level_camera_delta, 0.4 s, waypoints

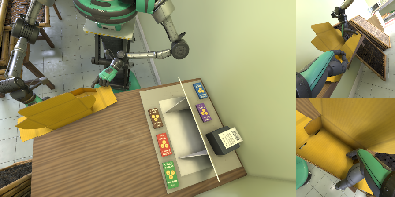R -416 728 247, -6 94 34, 47 33 -82, 96, tips 15 -9 123, 21 105 124, 4 106 125, -12 107 122, -30 103 103. L -197 755 410, -30 86 -41, 51 51 70, 0, tips 32 -78 94, 28 -110 121, 5 -40 64, -10 -38 59, -22 -37 54. Base. Camera 1606, 11 91 41, 99 -12 0

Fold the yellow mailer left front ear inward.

R499510503504500499500t499502501i500501499m501501501r497498501l505501500 L488500449501526500500t500500500i501497500m500500500r500500500l500500501 B500500500
